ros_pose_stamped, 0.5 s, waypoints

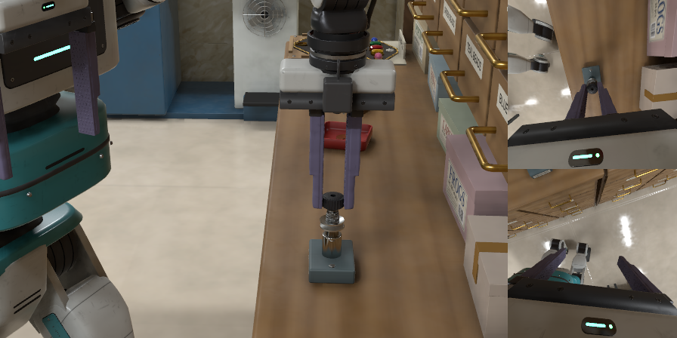R 309 -208 1063, 0 0 -100, 0 -100 0, 128. L 548 16 960, 0 0 -100, 90 43 0, 26. Camera 923 -834 1400, -45 80 -40, 87 49 -1
right_pose: {position: {x: 0.3090, y: -0.2079, z: 1.0633}, orientation: {x: -1.000, y: 0.000, z: -0.001, w: 0.001}}
right_gripper: {position: 0.1280}
left_pose: {position: {x: 0.5478, y: 0.0159, z: 0.9600}, orientation: {x: 0.532, y: 0.847, z: -0.002, w: 0.001}}
left_gripper: {position: 0.0255}

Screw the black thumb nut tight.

right_pose: {position: {x: 0.3091, y: -0.2079, z: 1.0633}, orientation: {x: -1.000, y: 0.000, z: 0.000, w: 0.001}}
left_pose: {position: {x: 0.5476, y: 0.0168, z: 0.9596}, orientation: {x: 0.826, y: 0.564, z: -0.002, w: 0.000}}
left_gripper: {position: 0.0000}
